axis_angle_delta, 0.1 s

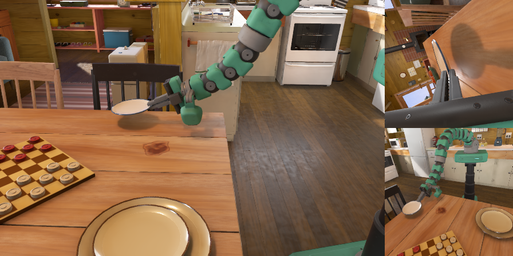R 790 -341 70, 87 -28 -41, -39 13 -91, 4. Camera 855 618 459, -19 -88 -45, -98 20 1

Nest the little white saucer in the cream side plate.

position: 0.0 4.2 1.4; rotation: -0.06 -0.29 0.96 1.6; gripper: 0.0
